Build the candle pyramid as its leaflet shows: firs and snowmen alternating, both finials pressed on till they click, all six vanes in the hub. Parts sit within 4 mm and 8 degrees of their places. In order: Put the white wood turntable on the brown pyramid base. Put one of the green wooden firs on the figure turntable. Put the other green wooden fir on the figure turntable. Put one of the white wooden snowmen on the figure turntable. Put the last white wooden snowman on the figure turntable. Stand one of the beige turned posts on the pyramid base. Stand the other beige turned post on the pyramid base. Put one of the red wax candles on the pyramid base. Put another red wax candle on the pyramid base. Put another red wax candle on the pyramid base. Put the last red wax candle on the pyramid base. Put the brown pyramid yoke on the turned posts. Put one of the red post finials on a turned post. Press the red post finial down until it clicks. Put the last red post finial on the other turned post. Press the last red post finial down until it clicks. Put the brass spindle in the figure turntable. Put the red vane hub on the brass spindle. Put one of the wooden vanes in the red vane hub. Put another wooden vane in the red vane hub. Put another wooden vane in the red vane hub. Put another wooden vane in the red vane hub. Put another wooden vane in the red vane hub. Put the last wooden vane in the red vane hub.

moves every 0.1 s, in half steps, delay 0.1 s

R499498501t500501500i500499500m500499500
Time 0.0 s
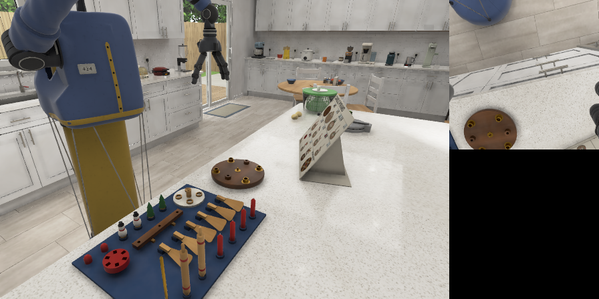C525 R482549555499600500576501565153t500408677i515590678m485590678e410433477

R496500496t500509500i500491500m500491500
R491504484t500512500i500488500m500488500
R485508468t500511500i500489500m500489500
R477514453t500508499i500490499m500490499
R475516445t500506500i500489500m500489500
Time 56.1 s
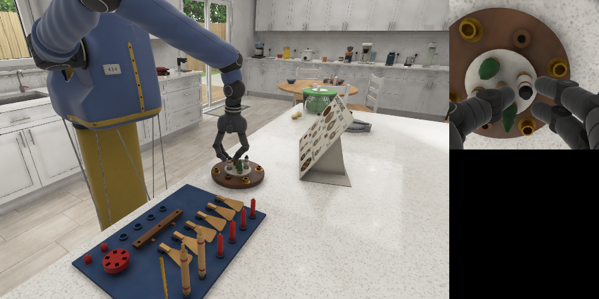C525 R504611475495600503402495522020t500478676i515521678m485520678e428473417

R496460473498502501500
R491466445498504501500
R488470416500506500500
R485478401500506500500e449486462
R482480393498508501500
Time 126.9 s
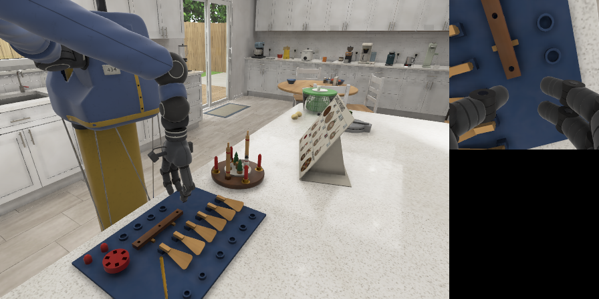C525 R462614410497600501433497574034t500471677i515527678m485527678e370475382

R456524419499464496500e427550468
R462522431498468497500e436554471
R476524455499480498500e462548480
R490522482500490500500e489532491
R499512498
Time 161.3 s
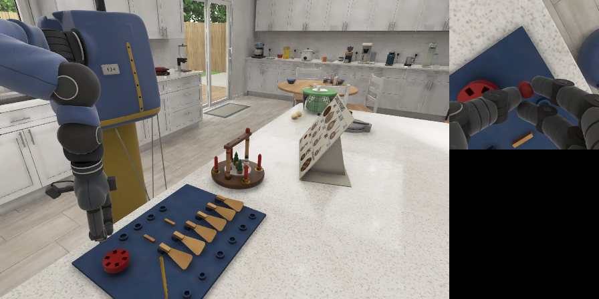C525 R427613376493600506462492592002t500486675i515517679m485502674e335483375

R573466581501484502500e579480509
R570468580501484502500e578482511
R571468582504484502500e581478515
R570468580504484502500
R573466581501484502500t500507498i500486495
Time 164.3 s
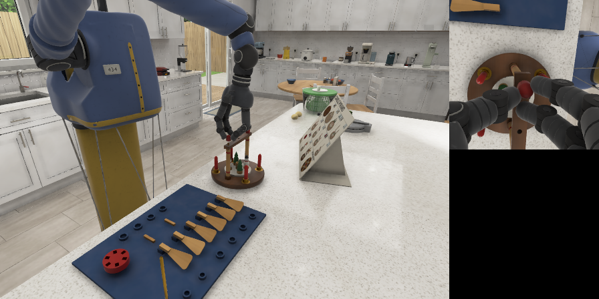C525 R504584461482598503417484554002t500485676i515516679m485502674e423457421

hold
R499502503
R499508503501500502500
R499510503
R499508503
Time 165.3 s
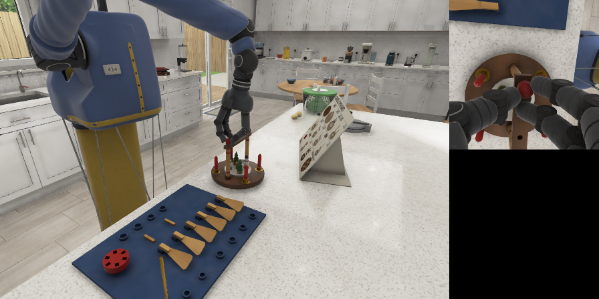C525 R504587460482598503417483554002t500485676i515516679m485502674e424460420

R499502503502500499500t500504499i500493497
R498506501t500501500i500499500
Rt500499500i500502500m500502500
R499500503t500497500i500503500m500503500
Rt500496499i500503499m500505500
Rt500491500i500507500m500514502
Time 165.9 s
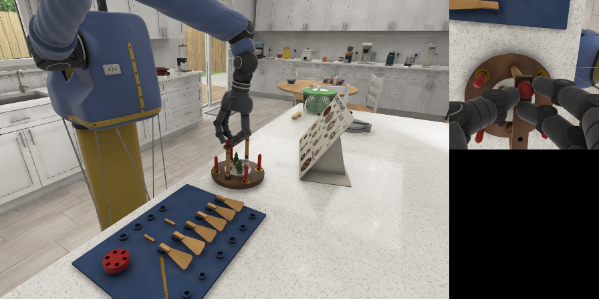C525 R504588460482598504417483553006t500483676i515519679m485503674e424461419

Rt500490500i500507499m500518502
R499498503t500497501i500501500m500513503
R499500503501500497500t500493500i500506499m500515502
R497504502497500492500t500495500i500505500
R493510500496500483500m500508501
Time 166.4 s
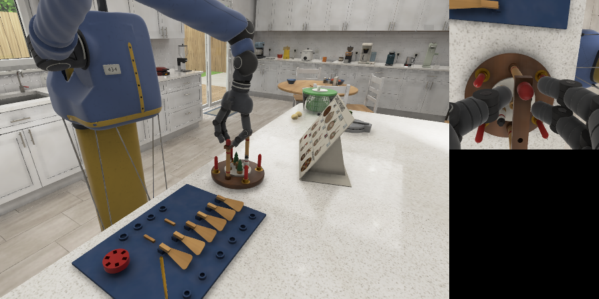C525 R504588460483598504417484553030t500473676i515526678m485523678e422461418

R490518500495500479500
R490540500497500478500m500502500
R494560502499500484500
R498578501499500491500e505550479
R502582503
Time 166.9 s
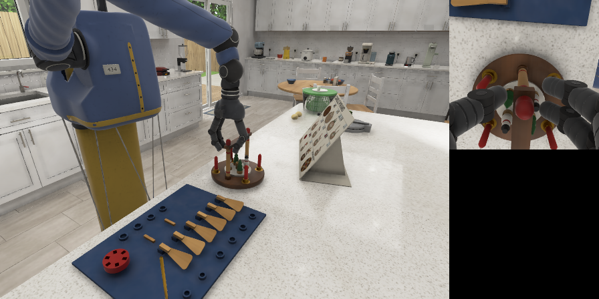C525 R502599459498600501416498554038t500469676i515529678m485529678e417468410

R501570504
R498552504
R497534502
R498522501
R501516502
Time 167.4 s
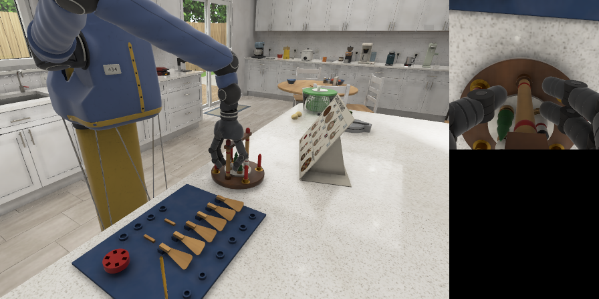C525 R502614459499600501416499553038t500469676i515529678m485529678e420477408

R501518504
R498520504
R498524504
hold
R498522501
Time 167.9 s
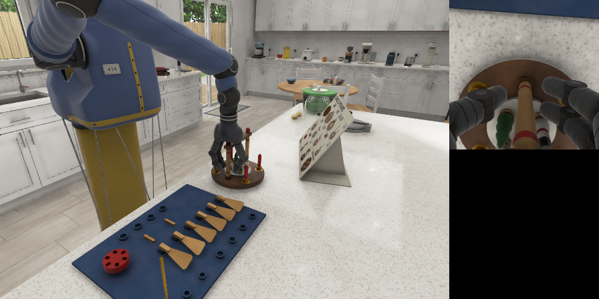C525 R503616460500600501416499554038t500469676i515529678m485529678e421478408

hold
hold
hold
R495512503
R495496503
R496466505e492476503
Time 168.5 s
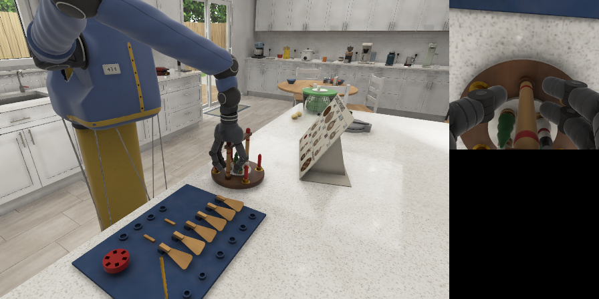C525 R503615459500600501416499554038t500469676i515529678m485529678e421478408

R496434505e483454504
R497406507e477440506
R496396505
R498396504
R499402498t500504500i500496500m500496500
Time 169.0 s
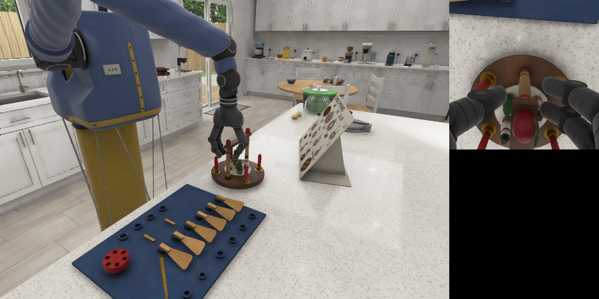C525 R502596459500600501416499553038t500469676i515529678m485529678e414463410

R496420476501504502500t500511500i500488500m500488500
R490440446501506502500t500505500i500496500m500496500e460468488
R481468420499508503500t500503499i500497499m500497499
R477486404499510503500t500502500i500497500m500497500
R474498396499510503500t500503500i500497500m500497500
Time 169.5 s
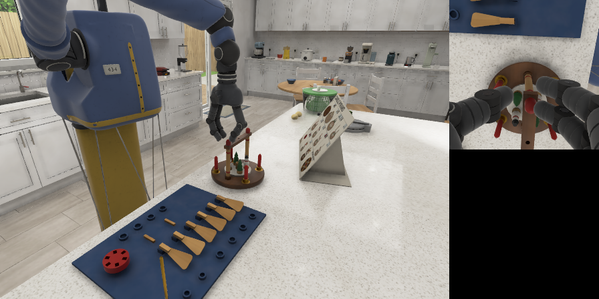C525 R499581447499600501418498557024t500476676i515523678m485523678e403456406

R474498396500510500500t500507499i500494499m500494499
R475498398498510501500t500502500i500497500m500498500e458506471
R475498398498510501500t500501500i500498500m500498500e462504477
R477496399498510501500t500505499i500496499m500496499e465506478
R474496396498512501500t500501500i500499500m500499500e467512477
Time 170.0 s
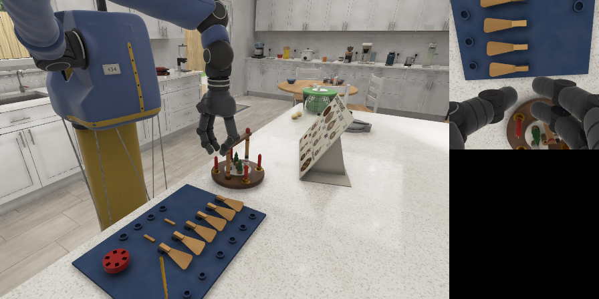C525 R493581419498600502424497564015t500481676i515518678m485518678e391458398

R474496396498512501500t500505499i500496499m500497499e472510481
R474498396498510501500t500497501i500501501m500501501
R476498398498510501500
R475496398498510501500t500497501i500502501
R474496399498510501500
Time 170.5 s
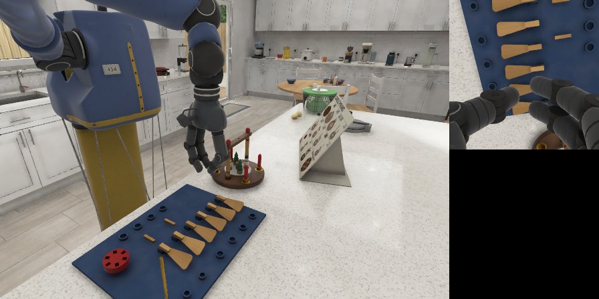C525 R487581391497600502430496572013t500482676i515516678m485517678e383460393

R475496398498510501500e494512492
R475498398498510501500e498512494
R476496398498510501500e505516494
R473496397498512501500e507520493
R474496396498512501500
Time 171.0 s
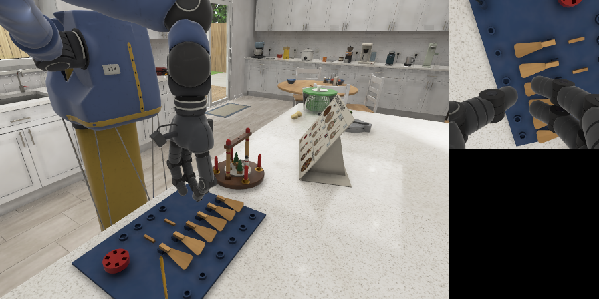C525 R480581363496600503437495578014t500481676i515517678m485517678e381462391

R475498398498510501500
R475498401498510501500
R476498409498510501500
R480500422498508501500
R489508452
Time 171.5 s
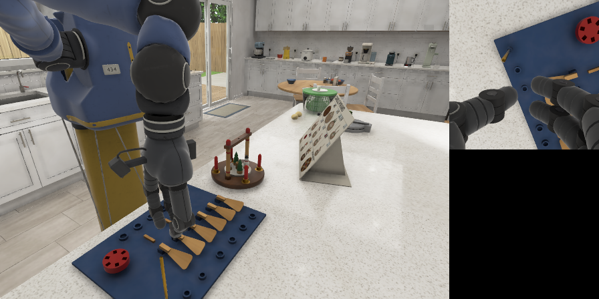C525 R474581337496600505445494583014t500481676i515517678m485517678e385468390

R494516480
R500510500
R501502504
hold
hold
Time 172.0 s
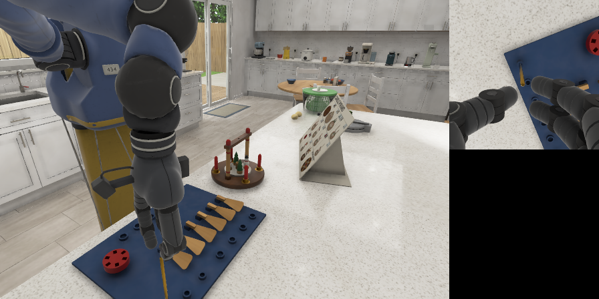C525 R473584332495600504446494584014t500481676i515517678m485517678e386470389

R499508503498502501500
R502520503
R502536503
R502544503
R499540503
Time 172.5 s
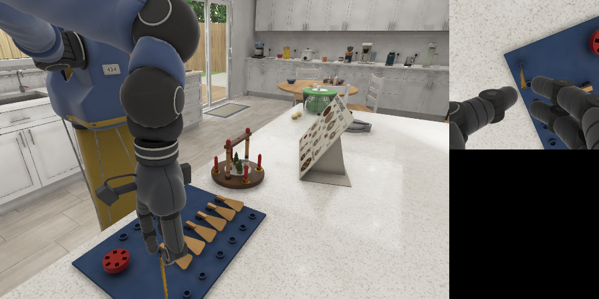C525 R474590332495600503447494584014t500481676i515517678m485517678e387474389

R498528504
R498510504
hold
hold
hold
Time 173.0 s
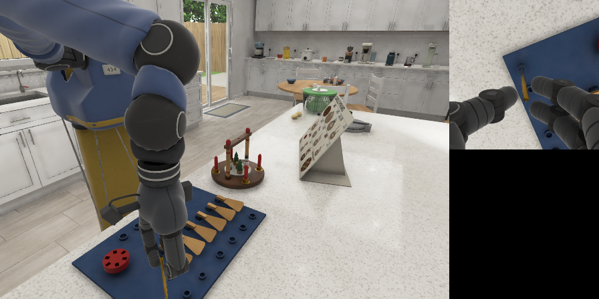C525 R473595332495600503447494584014t500481676i515517678m485517678e387477388

R501500504t500503500i500496500m500496500
R501504504t500504500i500495500m500495500
Rt500504500i500495500e518508505
R499498503t500504500i500495500m500495500
Rt500504500i500495500m500495500
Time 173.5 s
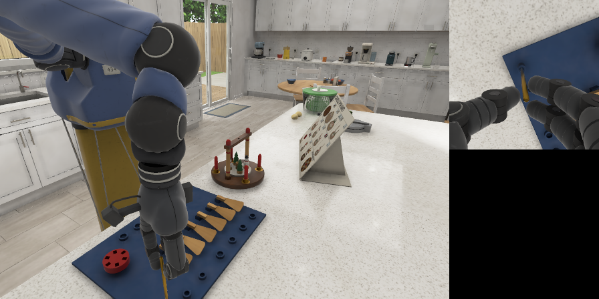C525 R474596332495600503447494584005t500485676i515512678m485513678e388476388

Rt500504500i500495500m500495500
Rt500504500m500496500
Rt500501499i500498499m500499499
Rt500503498i500496498m500498499
Rt500504497i500495497m500498498
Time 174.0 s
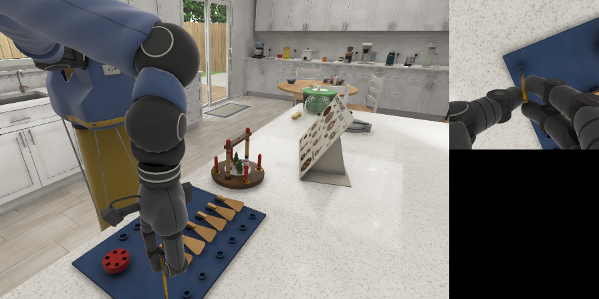C525 R474596332495600503447494584000t500488676i515509679m485507678e387476388

hold
Rt500504499m500498499
R501486504
R501478504
R498464504
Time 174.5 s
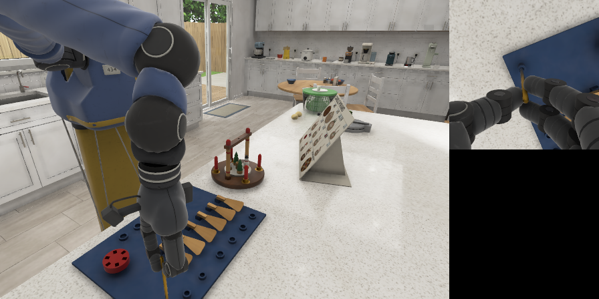C525 R474595332495600503447495584000t500489676i515509678m485505676e387475388

R498460504
R498462504
R501472504
R501482504
hold
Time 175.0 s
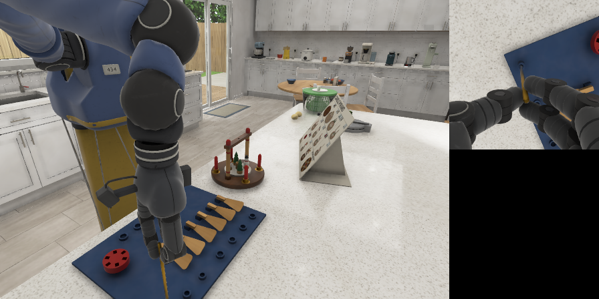C525 R474587332495600503447495584000t500490676i515509678m485505676e387472390

hold
hold
R500494514
R505488528498498501500
R512480552498496501500
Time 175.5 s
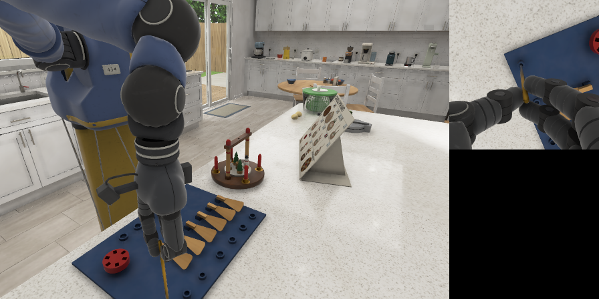C525 R474586333495600503447495584000t500490676i515509678m485505676e386470390

R520474574500492500500
R524470591500490500500
R526466601500490500500
R527468606501490502500e506474515
R530466606503490501500e511474516
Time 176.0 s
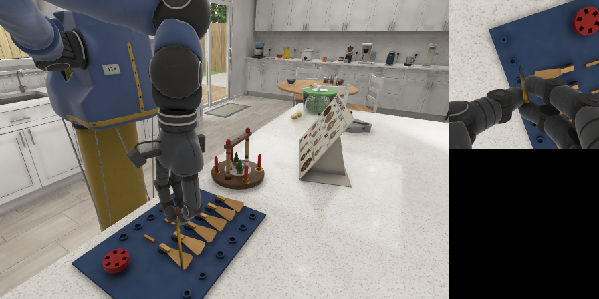C525 R479580354495600502440496580000t500490676i515509678m485505676e384462392

R530466606503488501500e514476517
R530466606502488499500e514478517
R528466604502490499500
R528466604503490501500
R528466604503490501500
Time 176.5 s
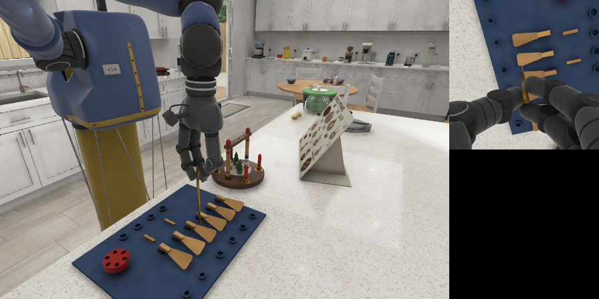C525 R487572380495600501433496574000t500490676i515509678m485505676e386455396

R530466606501488502500
R527466606501490502500e531478527
R527466606503490501500e529478528
R528464607502490499500
R527466605500488500500
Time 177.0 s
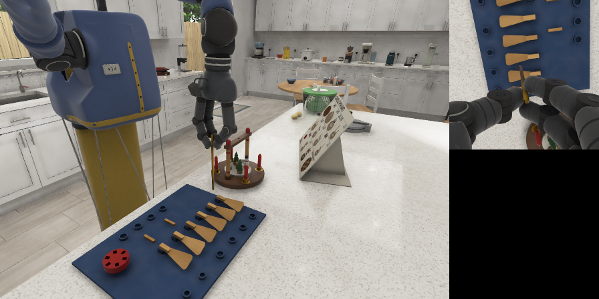C525 R494564407494600502426495567000t500490676i515509678m485505676e392448404

R530466606501488502500e538478537
R528468604503490501500e539458553
R530466606503490501500e536456555
R527464605500490500500e536470548
R527466606500488500500e538482541
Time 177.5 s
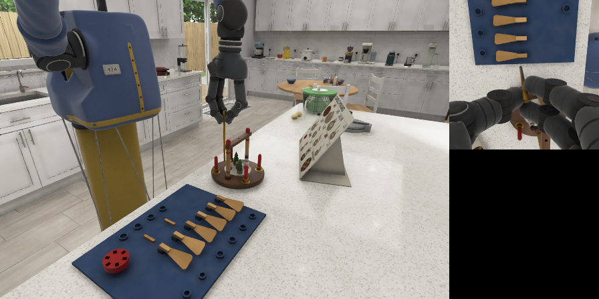C525 R502556434494600501420494559000t500490676i515509678m485505676e401438417

R527468606502488499500e538484542
R528468604503490501500
R528468604502490499500
R528472604500490500500
R527484603500490500500
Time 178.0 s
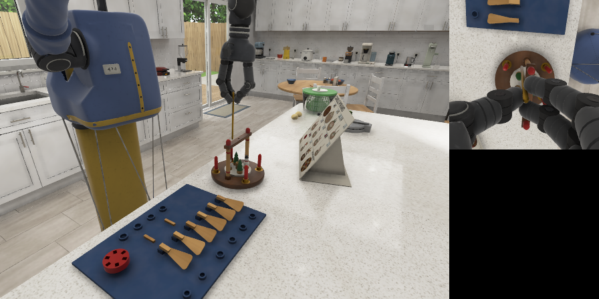C525 R509548460494600501414495551000t500490676i515509678m485505676e411433429

R524512588503490501500
R516538565e540522519
R508542533502496499500e526524506
R502530513
R498514504
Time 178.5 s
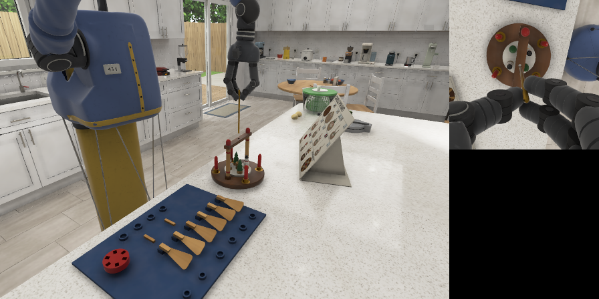C525 R513553476494600501411494546000t500490676i515509678m485505676e419437434

hold
hold
hold
R502502503
R502506503
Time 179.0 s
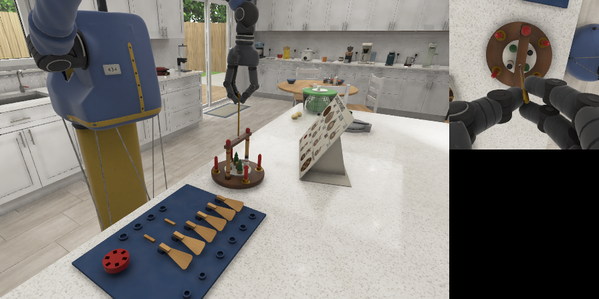C525 R513555476494600501411495546000t500490676i515509678m485505676e419437433

R501506502
R499504503
R499502503
hold
hold
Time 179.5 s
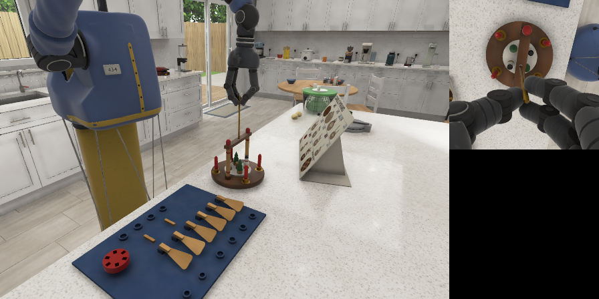C525 R513556476494600501411494546000t500490676i515509678m485505676e420438433

hold
R499500503
R499502503
R499504503
hold
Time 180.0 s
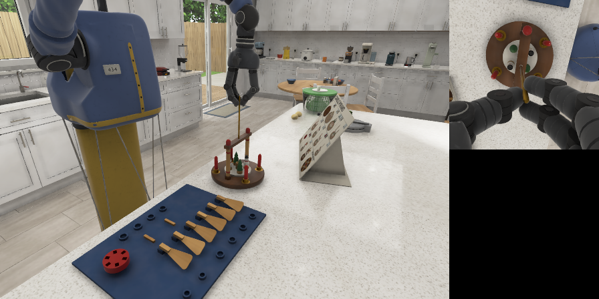C525 R513557476494600501411495546000t500490676i515509678m485505676e420439433

R499500506
hold
hold
R499498503
R499500503
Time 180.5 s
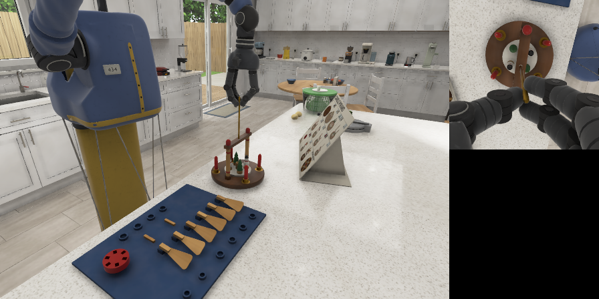C525 R513557476494600501411495546000t500490676i515509678m485505676e420439433

R499512503
R501526504
R502544503498500501500
R502560503
R502568503498502501500
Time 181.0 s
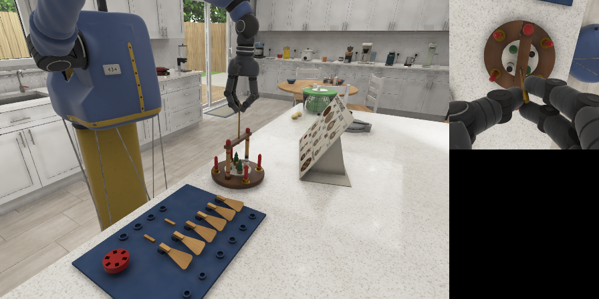C525 R514566476494600501411494546000t500490676i515509678m485505676e423444431

R499568503
R499562503e524536496
R499556506500500500500
R501542504
R501532504t500503499i500496499
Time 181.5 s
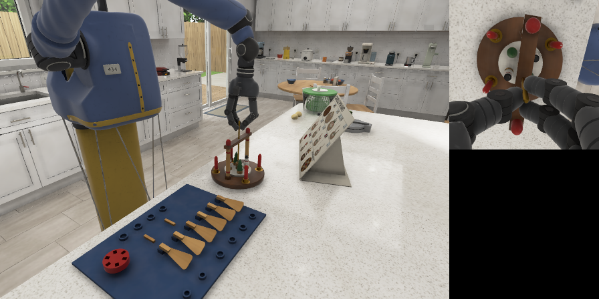C525 R514582476493600500412494547000t500490676i515509678m485505676e428453430

R499522503t500501500i500499500
R499518503t500499500i500501500m500501500
R499510503t500498500i500502500m500503500
Rt500496499i500503499m500504500
Rt500495500i500504500m500505501
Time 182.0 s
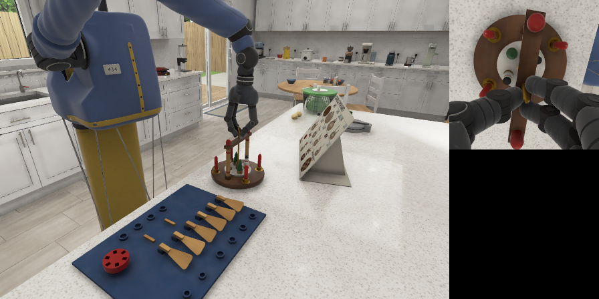C525 R514587476493600500412494547000t500487676i515511678m485507676e430456429

Rt500495500i500505500m500507501
Rm500507501
R499496503t500498501i500503500
R499486503m500503501
R499474503m500502501
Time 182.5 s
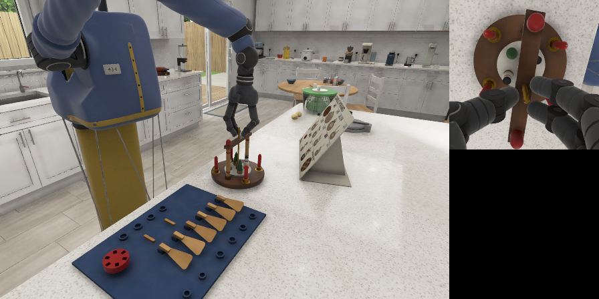C525 R514586476493600501412494547011t500482677i515516678m485515677e429455429

R499462503
R496456498t500495500i500505500m500505500
R481458476t500487500i500513500m500514500
R463470450t500479500i500521500m500521500e457478469
R447492427t500476500i500524500m500524500e443490449
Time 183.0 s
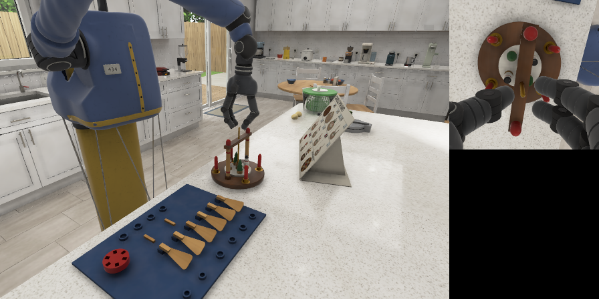C525 R510577471494600500412494547035t500470677i515527678m485527678e422449426

R439512416500500500500e438504438
R436524411m500510500e434512433
R437524410499500498500e432510437
R437522412e430510441
R434520412499500498500e429514442
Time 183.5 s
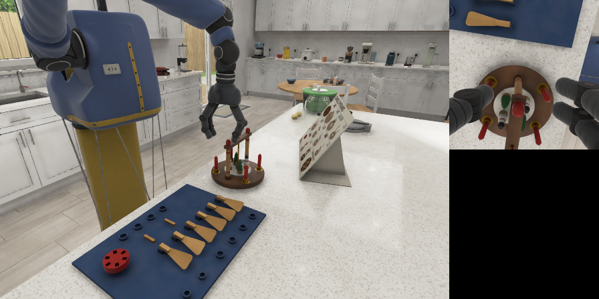C525 R494582447495600501412495547069t500454677i515544678m485544678e405450410

R436520411e428516445
R436522411500500500500e429516450
R437522410500500500500e429516454
R436522411e428516455
R436522411499500498500e425526452
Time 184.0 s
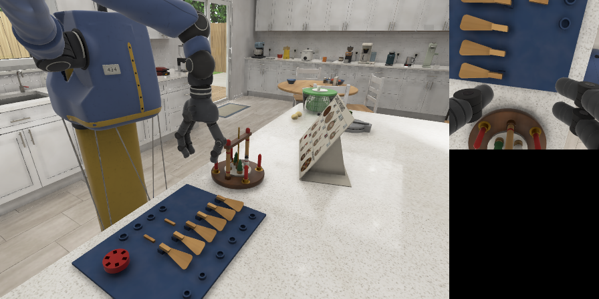C525 R477588423496600501411496546069t500454677i515545678m485545678e385454397

R437522412e420550444
R436522411e419552446
R436522411499500498500e424538460
R437520412e421544460
R435522413e421556460
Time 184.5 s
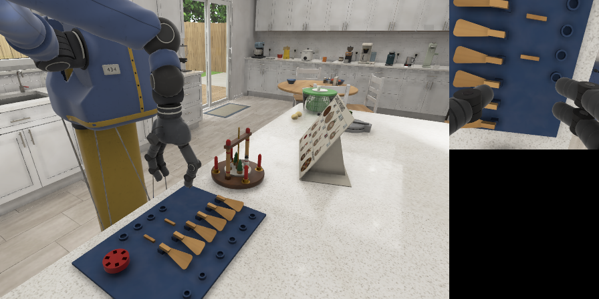C525 R461595399498600502411498546069t500454677i515545678m485545678e363464384

R436522411500500500500e424546467
R437522410499500498500e431530477
R436522411e434524482
R436522415e432544479
R439530416499500498500e435562477
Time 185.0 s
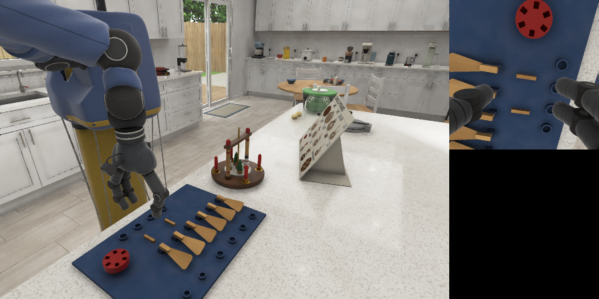C525 R444601375499600502411498546069t500454677i515545678m485545678e344474378

R444540422
R458554439
R471560462
R486552483e492548488
R495532496e493546490
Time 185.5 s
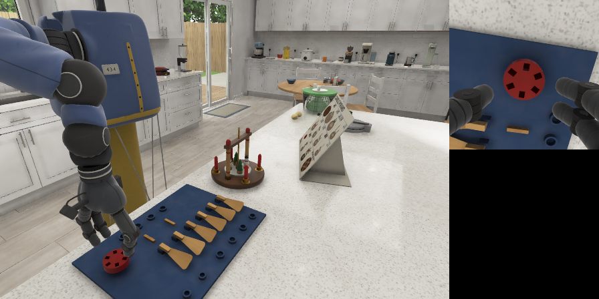C525 R434615361500600502411499546069t500454677i515545678m485545678e335486374

R498514501e495532493
R499502503e498516497
hold
hold
hold
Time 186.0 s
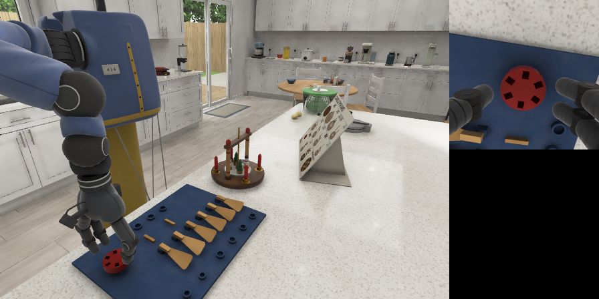C525 R434617361500600502411499546069t500454677i515545678m485545678e334489373

hold
R501496502
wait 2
R501498504
R502508506499500498500
R502520506t500504500i500496500m500496500
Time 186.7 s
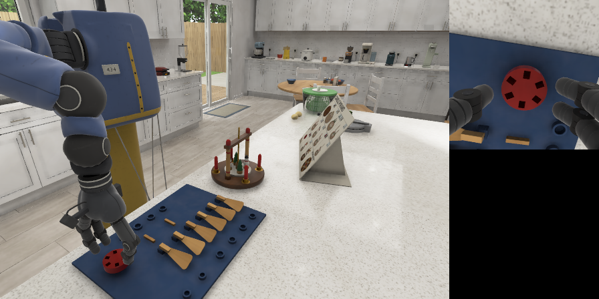C525 R434617361500600502411499546069t500454677i515545678m485545678e335489373

R501528504t500503500i500498500m500498500
R499526503t500503500i500497500m500497500
R498516504t500503500i500498500m500498500
R499502503499500498500t500506499i500495499m500495499
Rt500501500i500499500m500499500
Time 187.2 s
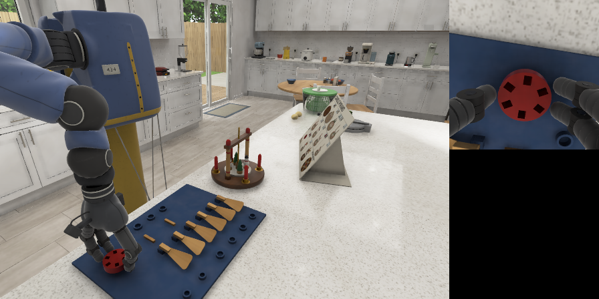C525 R434624361501600501411500546060t500459677i515541678m485541678e335493373

Rt500499500
hold
R499498503t500505500i500496500m500496500
R499500503t500505500i500495500m500495500
R499502506t500505500i500495500m500495500
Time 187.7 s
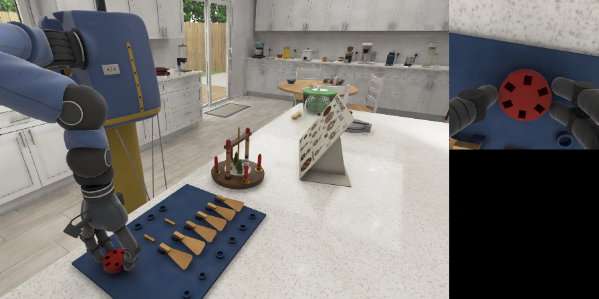C525 R435624361501600501411500546055t500461677i515538678m485538678e335493373

Rt500501500i500499500m500499500
R499500503t500504499i500498499m500498499
Rt500507498i500496499m500496499
R499498503t500509498i500494499m500494499
hold
Rm500493499
R501486504m500494499
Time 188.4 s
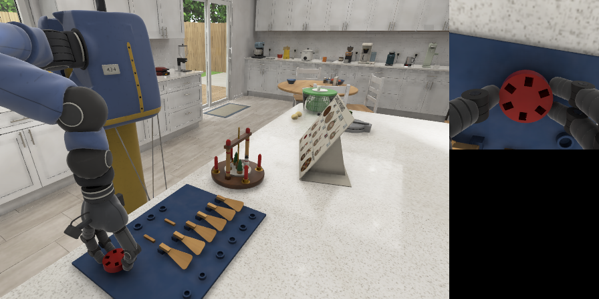C525 R434624361501600501411500546052t500463676i515537678m485537678e335493373

R504472509
R519460531
R536454555e532480504
R552454576e546472507
R559454586
